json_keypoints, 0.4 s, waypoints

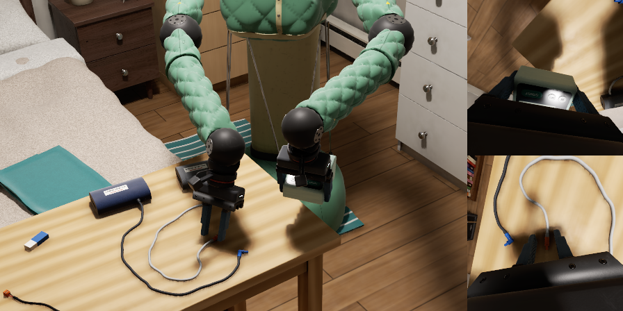R 1122 82 827, 36 -11 -93, -28 -96 1, 35. L 1021 280 900, -23 -1 -97, -12 -99 4, 96. Camera 2390 515 1931, -80 -23 -55, -25 97 -5
{"right": {"points": [1079.2, 94.6, 938.2, 1129.9, 108.0, 826.8, 1114.8, 55.2, 827.1]}, "left": {"points": [1048.8, 281.7, 1016.3, 1013.9, 222.5, 902.0, 1027.7, 337.8, 897.2]}}

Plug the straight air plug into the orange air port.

{"right": {"points": [1076.0, 92.3, 922.6, 1127.3, 106.8, 811.7, 1112.8, 53.9, 811.6]}, "left": {"points": [1048.3, 281.5, 1017.6, 1014.1, 227.2, 903.2, 1027.4, 332.5, 898.5]}}
